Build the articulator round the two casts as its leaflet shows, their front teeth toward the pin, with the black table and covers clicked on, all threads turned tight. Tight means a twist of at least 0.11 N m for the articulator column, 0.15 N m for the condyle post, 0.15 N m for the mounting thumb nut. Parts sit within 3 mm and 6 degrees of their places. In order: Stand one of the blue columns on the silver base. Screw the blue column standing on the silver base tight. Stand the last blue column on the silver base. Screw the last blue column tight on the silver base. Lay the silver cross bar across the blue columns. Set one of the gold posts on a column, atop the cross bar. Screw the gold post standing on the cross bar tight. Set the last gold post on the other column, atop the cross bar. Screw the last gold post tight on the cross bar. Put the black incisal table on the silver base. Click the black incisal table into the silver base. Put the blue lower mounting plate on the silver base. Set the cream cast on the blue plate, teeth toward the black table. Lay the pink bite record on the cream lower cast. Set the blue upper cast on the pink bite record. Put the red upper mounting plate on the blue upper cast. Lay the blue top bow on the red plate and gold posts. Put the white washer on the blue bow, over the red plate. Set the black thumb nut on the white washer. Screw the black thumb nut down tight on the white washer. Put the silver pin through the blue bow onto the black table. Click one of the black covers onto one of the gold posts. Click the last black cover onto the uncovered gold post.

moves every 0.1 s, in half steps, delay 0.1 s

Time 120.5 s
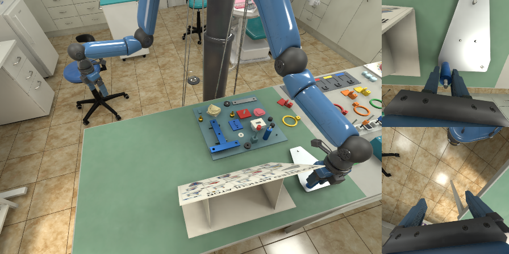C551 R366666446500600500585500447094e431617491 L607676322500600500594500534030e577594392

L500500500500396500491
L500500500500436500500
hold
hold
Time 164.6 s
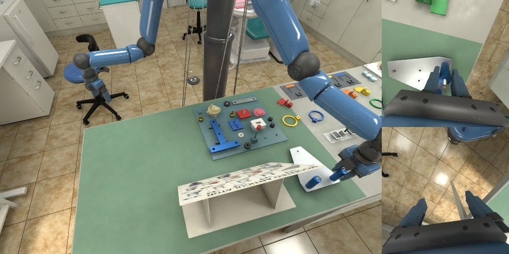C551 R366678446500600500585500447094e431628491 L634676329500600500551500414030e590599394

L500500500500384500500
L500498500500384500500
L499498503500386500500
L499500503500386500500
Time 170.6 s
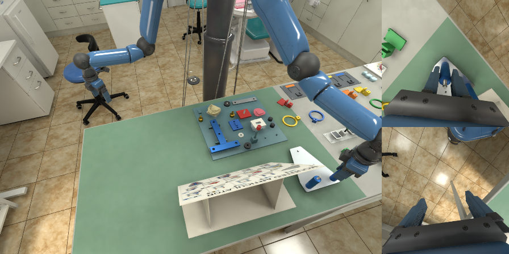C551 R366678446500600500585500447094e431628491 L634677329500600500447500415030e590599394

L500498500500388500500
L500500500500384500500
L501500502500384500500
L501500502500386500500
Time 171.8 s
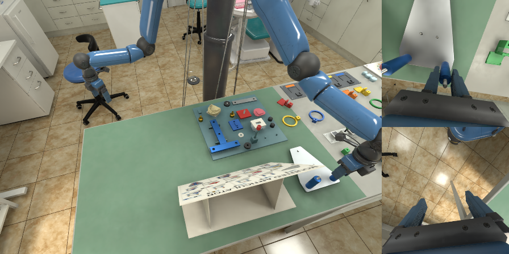C551 R366678446500600500585500447094e431628491 L634676330500600500587500550030e590600394

L500500500501386502500
L500500500501394502491
L500500500500434500500
hold
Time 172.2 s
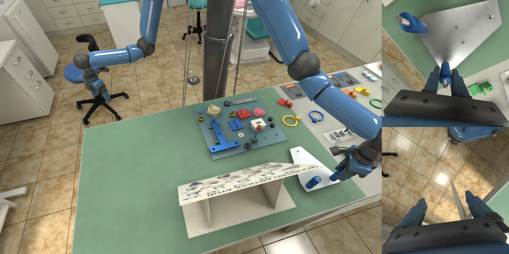C551 R366678446500600500585500447094e431628491 L634677330500600500532500595030e590599394

hold
L500498500500506500500
L500498500500544500500
L500498500500586500496
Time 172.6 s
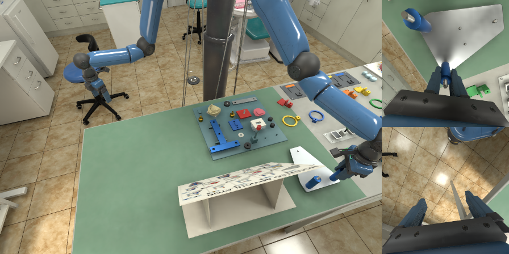C551 R366678446500600500585500447094e431628491 L634677329500600500545500589024e590599394

L500498500500604500500
L500498500500606500500
L500498500500608500500
L500498500500608500500
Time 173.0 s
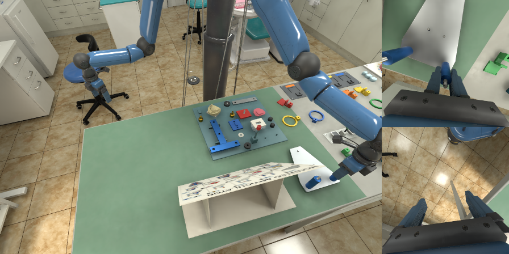C551 R366678446500600500585500447094e431628491 L634677329500600500592500539024e590599394

L500498500500606500500
L500498500500606500500
L500498500498606501500
L502498499498608501500
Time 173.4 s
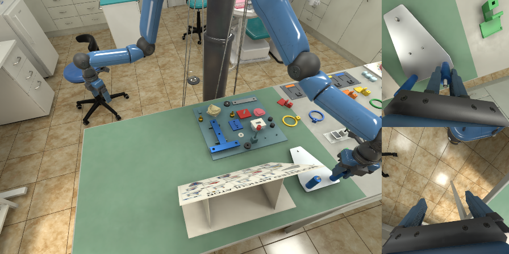C551 R366678446500600500585500447094e431628491 L634677329500600500587500450025e590599394

L503500501500608500500
L503500501500608500500
L503500501500608500500
L500500500500600500500
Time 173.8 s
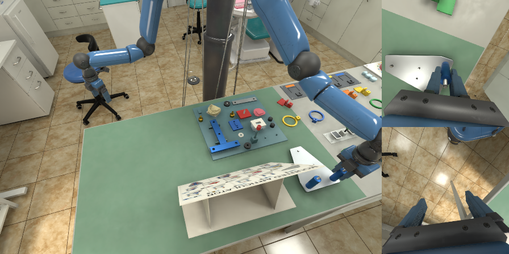C551 R366678446500600500585500447094e431628491 L634677329500600500522500402024e590599394

L500500500500562500500
L500500500500522500500
hold
hold
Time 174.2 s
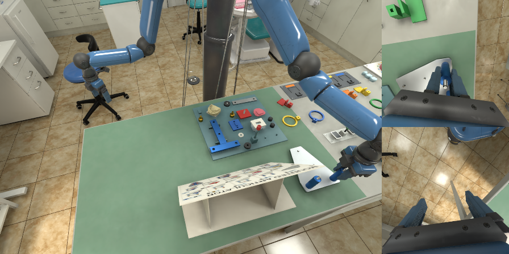C551 R366678446500600500585500447094e431628491 L634677329500600500495500400025e590599394

L500500500500524500500
L499500498500544500500
L499500498500530500500
L500500500500510500500
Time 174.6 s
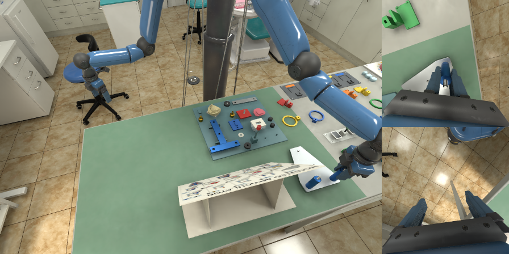C551 R366678446500600500585500447094e431628491 L634677329500600500475500403024e590599394

hold
hold
L500500500500522500500
L500500500500542500500
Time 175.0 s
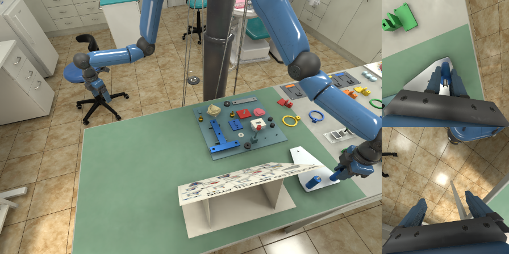C551 R366678446500600500585500447094e431628491 L634677329500600500468500405024e590599394

L500500500500532500500
hold
hold
L500498500500502500510
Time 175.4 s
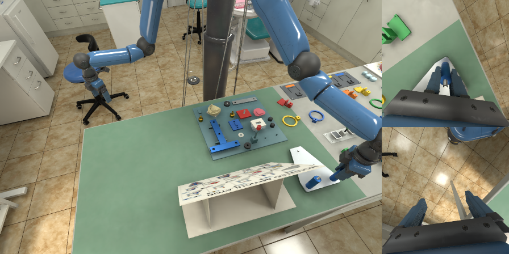C551 R366678446500600500585500447094e431628491 L634677329500600500455500411024e590599394

L500498500500502500508
hold
hold
L498496501
L498482501
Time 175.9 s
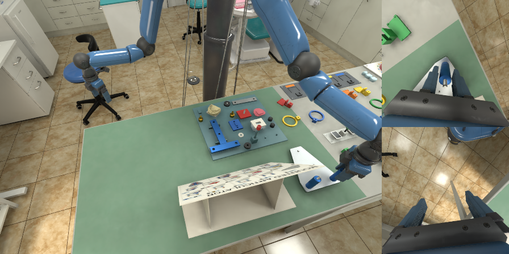C551 R366678446500600500585500447094e431628491 L634676329500600500454500411033e590599394

L500464500
L500440500
L499426503
L501434502
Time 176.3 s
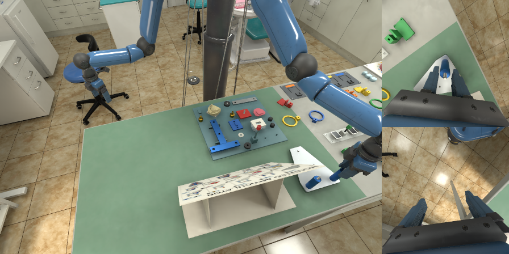C551 R366678446500600500585500447094e431628491 L634666329500600500454500411032e589602396

L500452500
L500474500
hold
hold
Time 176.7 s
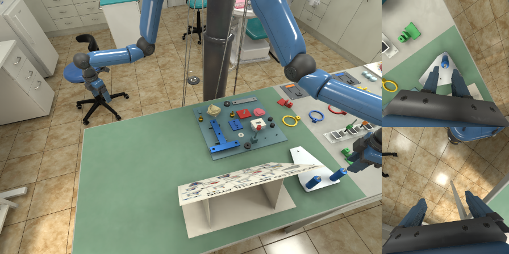C551 R366678446500600500585500447094e431628491 L634657329500600500454500411032e589602396

B500500501
B494500510
B482499526
B470498543
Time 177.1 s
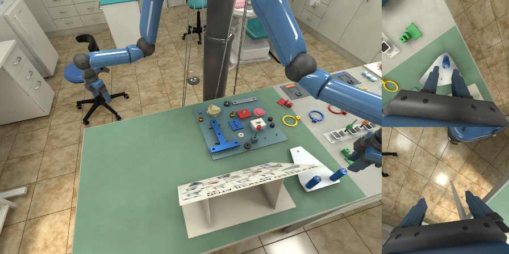C551 R368678444500600500586500449094e433628491 L638658333500600501456501410032e595602401

B462497554
B459497559
B460497558
B467498550
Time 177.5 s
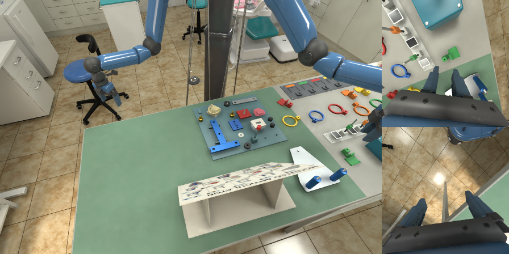C551 R387677436500600500594500465094e443628493 L673658373500600500472500404032e618602433

B477498536
B489499518
hold
hold
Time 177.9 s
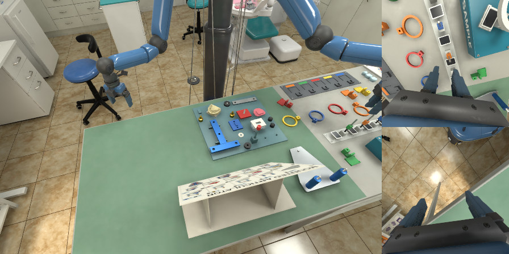C551 R397677433500600500596500473094e447628494 L687657395500600499481499402032e625602446

hold
hold
hold
hold
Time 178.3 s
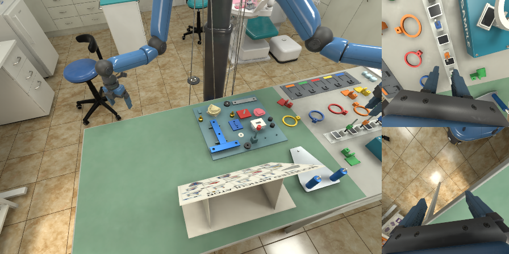C551 R396678431500600500596500473094e447628493 L686658393500600500481500402032e625602445

hold
hold
hold
L491500494499500498507
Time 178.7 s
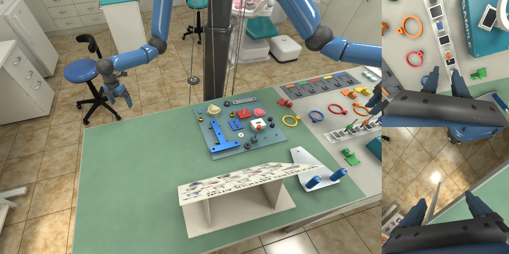C551 R397678432500600500596500473094e447628493 L686658394500600500481500402032e625602445

L475500488496498498500
L439500472491496494500
L405498454487494492500
L381500448486492490500
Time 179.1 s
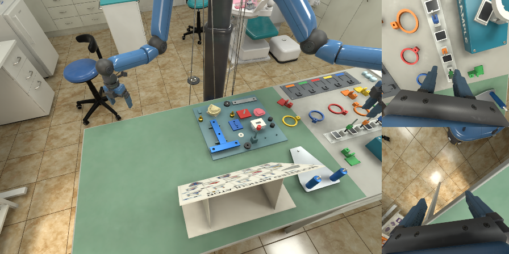C551 R397677432500600500596500473094e447628493 L680658390503600496482497402039e619607446

L373500450485490489500
L374500459486490490500
L379500470487490495500
L383500482488490496500
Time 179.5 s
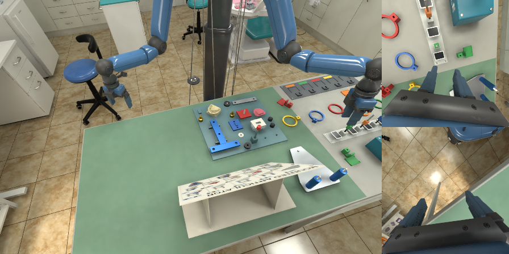C551 R396678432500600500596500473094e447628493 L649657378512598485489486402039e597622452

L387500491491492497500
L389500502493492497500
L394500513494490499500
L399500524496492501500
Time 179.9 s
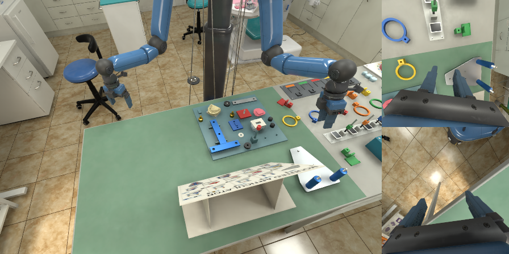C551 R397678432500600500596500473094e447628493 L624657377517596479496480402039e584628460

L404500533497492502500
L407500545499490506500
L411502554502490506500
L414502565503492505500
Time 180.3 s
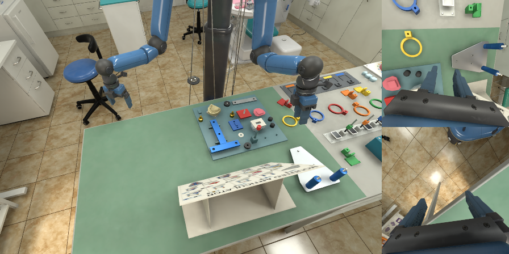C551 R397678432500600500596500473094e447628493 L603657385517596478504478403039e576632472

L419502576505492507500
L424502587507492510500
L426504597510490510500
L429518608512490511500
